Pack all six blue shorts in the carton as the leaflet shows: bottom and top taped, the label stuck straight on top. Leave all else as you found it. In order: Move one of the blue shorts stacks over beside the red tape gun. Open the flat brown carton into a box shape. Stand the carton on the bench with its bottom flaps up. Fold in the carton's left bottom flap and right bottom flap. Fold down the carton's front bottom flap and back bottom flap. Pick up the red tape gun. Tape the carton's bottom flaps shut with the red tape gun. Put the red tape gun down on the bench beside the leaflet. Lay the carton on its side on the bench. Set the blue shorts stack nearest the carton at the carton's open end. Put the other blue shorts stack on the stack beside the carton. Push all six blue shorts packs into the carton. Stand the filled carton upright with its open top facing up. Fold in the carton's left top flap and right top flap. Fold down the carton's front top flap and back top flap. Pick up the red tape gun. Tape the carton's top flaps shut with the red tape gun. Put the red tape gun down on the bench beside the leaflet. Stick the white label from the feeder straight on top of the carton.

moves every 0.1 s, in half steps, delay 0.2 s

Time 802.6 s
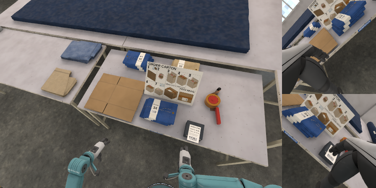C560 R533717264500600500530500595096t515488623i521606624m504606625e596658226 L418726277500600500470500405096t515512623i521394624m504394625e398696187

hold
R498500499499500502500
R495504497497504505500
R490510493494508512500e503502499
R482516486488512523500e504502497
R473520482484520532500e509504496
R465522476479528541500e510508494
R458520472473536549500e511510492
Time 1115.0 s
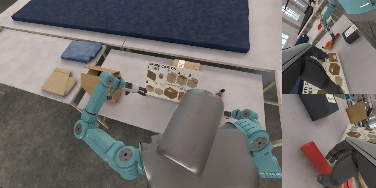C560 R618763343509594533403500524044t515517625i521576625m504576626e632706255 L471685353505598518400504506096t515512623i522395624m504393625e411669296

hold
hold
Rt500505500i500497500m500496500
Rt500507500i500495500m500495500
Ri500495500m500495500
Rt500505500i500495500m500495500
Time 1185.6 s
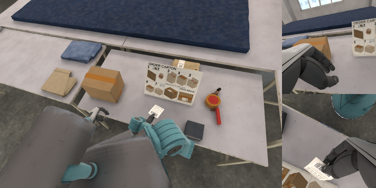C560 R492732339557534574479594473000t515540624i522551624m504551625e529695280 L420701331549586513515506401014t515470624i521443625m504438625e346679253

Lt500496500i500505500m500505500 B558529474
Lt500496500m500505500 B556528475
Lt500496500m500505500 B553526476
Lt500496500m500505500 B550524478
Lt499496500m500504500 B546522479
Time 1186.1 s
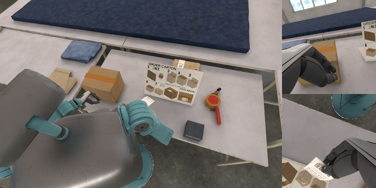C560 R476732356564534569477594475000t515540624i522551624m504551625e510695293 L403701356550586508506507400003t516465624i521449626m504445625e325679282

Lt499496500 B542521481
Lt500495500 B538519483
Lt501496499i500503499m500501500 B533517485
Lt502485494i499511495m500505497 B528514487
Lt502484493i499512495m500506497 B523512490
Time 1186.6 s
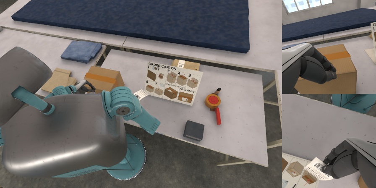C560 R464732372569534564475594477000t515540624i522551624m504551625e492695308 L392701377550586505498506400000t515460625i521449626m504449625e307679311

Lt501491497i499507497m500502499 B518509492
Lt501499500i500503499m500499501 B513506494
Li500502499 B507504497
hold
Lt500498499
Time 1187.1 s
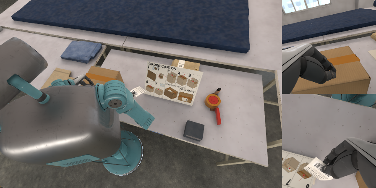C560 R459732380571534561474594478000t515540624i522551624m504551625e484695315 L387701387550586503495506400000t515459624i521449626m504451625e299679325

Rt503515494
hold
hold
hold
hold
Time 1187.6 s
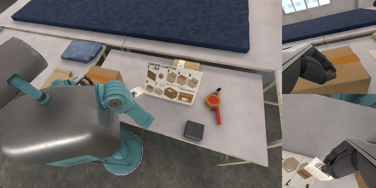C560 R459732380571534561474594478000t516540624i522551624m504551625e484695315 L387701387550586503495507400000t515459624i521449625m504451625e299679325

R515496510502496501500 L497490510500502500500
R526492524501490503500 L495478522501504503500
R525486548503474508500 L492470534501510507500
R511476571505458512500 L490466542502516510500
R491470579507446513500 L487468543501520512500
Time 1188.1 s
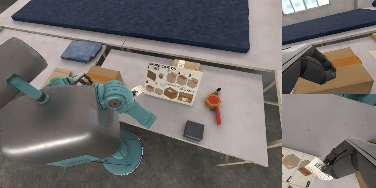C560 R463730385564535568473593476000t516541624i522551624m504551625e490692317 L386697391548588502491507401000t515459624i521449625m504451625e298676330

R471468575510442512500 L490476538503522513500
R457464563511440510500 L489482530504524511500
R449464552509440509500 L489488526504524511500
R443464543508440506500e531470536 L490492524504524509500
R440464535510438503500e527472536 L491494522504526509500
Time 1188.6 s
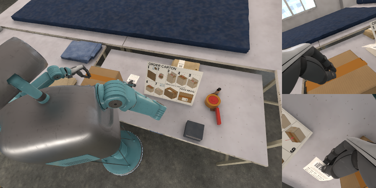C560 R455722403523534591477593471000t516541624i522551624m504551625e502685325 L383692399539592495472507404000t515459624i521449625m504451625e297668338

R438466525511438501500 L492494521507526508500
R441468515509438500500 L493496519508526506500t501497499
R444470508508440497500 L494498517509528505500
R447472502509440496500 L492498516509528505500
R451476495509438496500 L492500516512528504500
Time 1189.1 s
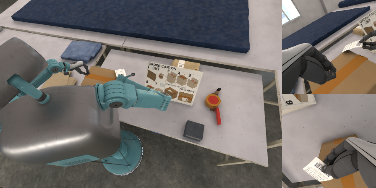C560 R435712410465526590495596471000t516541624i522551624m504551625e511675338 L380691405530595492447510416000t515459624i521449625m504451625e296660344

R455478491508438493500 L495500515514530503500
R462482487507440490500e512466533 L495504513518532500500
R463482484507440490500 L494506512521534497500
R457484483505444491500 L494514508524532497500
R453484483505450491500e492466556 L496520504527532496500
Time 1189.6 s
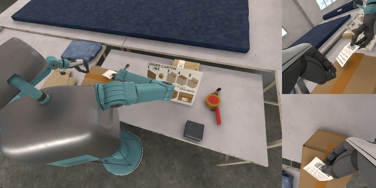C560 R423707407427524564514597479000t516541624i522551624m504551625e514667346 L379691409527596497428519433000t515459624i521449625m504451625e296658346

R436484481504456493500e479464572 L499534493528530494500
R421484483503464495500e460472578 L500544482529526492500
R423488483501476498500e453486566 L501544476523518494500
R441494488e458500544 L502532479
R465500494500498500500 L503518486504504500500
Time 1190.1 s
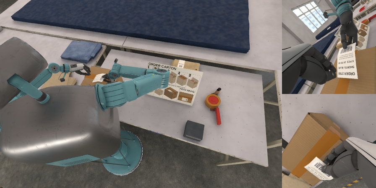C560 R404702401409527530526596491000t516541624i522551624m504551625e507659365 L378700407534593513415537463000t515459624i521449625m504451625e295665339

R487500498 L503508495
L501502498500500500500
hold
L500500500
Lt500498499
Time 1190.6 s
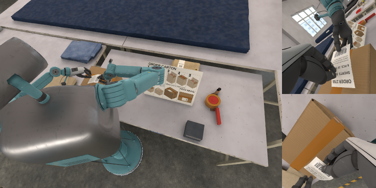C560 R399702400408527529526596492000t516541624i522551624m504551625e504660367 L379702406535593515414538465000t515459624i521449625m504451625e295667337

hold
Ri498494497
R501500498
hold
hold
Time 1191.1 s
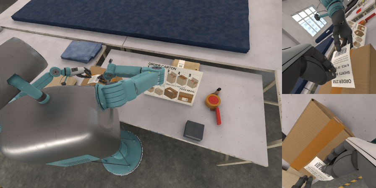C560 R399702400408527529526596492000t516541624i520552624m504551625e504660367 L379702406535593515414538464000t515459623i521449625m504451625e295667337

R500506500 L500502500
R500512500501502498500 L503506499
R500522500 L505510498
R500530500500504496500 L505514498t501497500i500503499
R500532500499506493500 L507516499
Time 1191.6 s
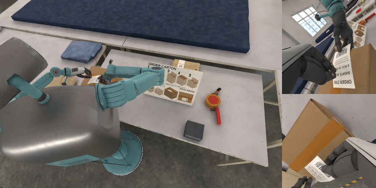C560 R400704399409528530527596492000t516541624i520552624m504551625e504661367 L379703405535593515414538464000t515459623i521449625m504451625e295667337

R499532502500506491500 L508516497
R499526502497504487500 L508516497i499503499
R499518502494504481500 L508516497
R496512503492502476500 L505518498
R495508502492500471500 L505518498
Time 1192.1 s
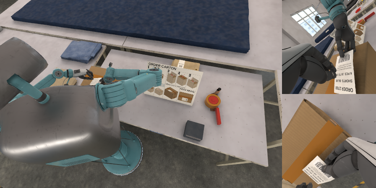C560 R400712400413536533535593489000t516541624i520552624m504551625e500664367 L381707405535593515414537465000t515459624i521449625m504451625e297669337

R495506502492500471500 L505516498
R496506500492500471500 L505516498i500503499
R497504501493500474500 L505518498
R497504501493500478500 L505520498
R497504501494500486500 L505524498
